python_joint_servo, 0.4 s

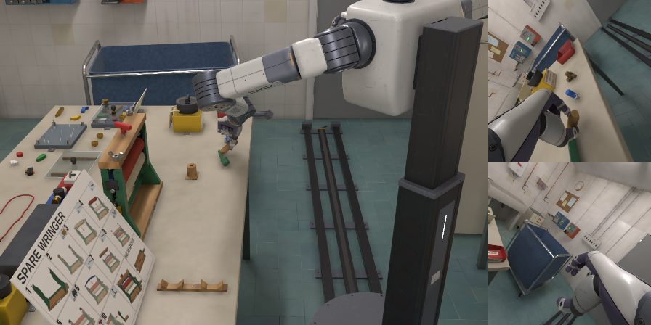R joints 65 89 -74 116 -155 34 -111, 574 -440 333, 49 -4 -87, 87 -8 50, 52, tips 15 13 124, 24 80 125, 7 80 125, -10 40 66, -22 39 59. L joints 65 34 -104 88 19 -38 60, 599 115 43, 18 10 -98, -85 52 -10, 8, tips 15 -30 124, 15 -61 126, 6 -45 63, -10 -43 56, -22 -42 51. Torso joints 785. Base. Camera -774 1296 882, 66 -60 -45, -68 -74 -2
right.servo_j([1.127, 1.554, -1.295, 2.019, -2.704, 0.591, -1.930])
right.gripper.move(0.052)
right.move_thumb(0.015, 0.013, 0.124)
right.move_index(0.024, 0.080, 0.125)
right.move_middle(0.007, 0.080, 0.125)
right.move_ring(-0.010, 0.040, 0.066)
right.move_little(-0.022, 0.039, 0.059)
left.servo_j([1.142, 0.596, -1.816, 1.534, 0.339, -0.666, 1.052])
left.gripper.move(0.008)
left.move_thumb(0.015, -0.030, 0.124)
left.move_index(0.015, -0.061, 0.126)
left.move_middle(0.006, -0.045, 0.063)
left.move_ring(-0.010, -0.043, 0.056)
left.move_little(-0.022, -0.042, 0.051)
torso.move(0.785)
base.move(0.000, 0.000, 0.000)

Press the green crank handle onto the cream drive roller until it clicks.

right.servo_j([1.127, 1.554, -1.295, 2.018, -2.703, 0.592, -1.931])
right.move_index(0.024, 0.081, 0.125)
right.move_middle(0.007, 0.081, 0.125)
left.servo_j([1.239, 0.652, -1.923, 1.440, 0.751, -0.302, 0.928])
left.gripper.move(0.000)
left.move_thumb(0.016, -0.043, 0.120)
left.move_index(0.018, -0.047, 0.121)
left.move_ring(-0.011, -0.043, 0.055)
